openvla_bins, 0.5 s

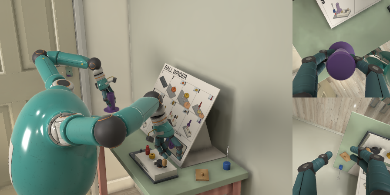R 101 219 1335, 34 88 33, -67 -2 74, 44, tips 0 -31 146, 12 30 147, -12 30 147. L -197 30 1949, 35 90 27, -16 35 -92, 33, tips 0 26 145, 12 -23 146, -12 -25 146. Base. Camera 1722, -3 -94 -33

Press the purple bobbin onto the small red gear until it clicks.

128 128 128 128 128 128 90 128 128 128 128 128 128 128 128 128 170 137 44 129 158 140 36 128 132 131 128 124 130 128 125 130 128 128 128
